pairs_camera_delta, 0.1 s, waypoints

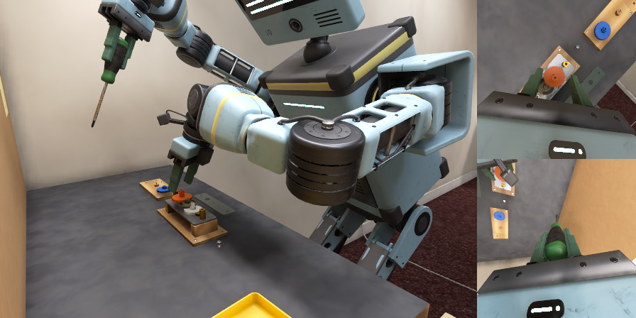R -270 -217 641, -29 96 -4, -37 -16 -91, 29. L -138 56 707, -35 84 41, 43 -24 87, 52. Base. Camera 322, -2 -97 -25

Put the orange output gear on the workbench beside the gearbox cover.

R: position x=+0 y=+0 z=+0 rotation rx=+0.0 ry=+0.1 rz=-0.4 grip=-28 | L: position x=-1 y=+10 z=+2 rotation rx=-0.8 ry=+0.6 rz=-0.3 | base forward=-1 left=+0 turn_left=+0.0
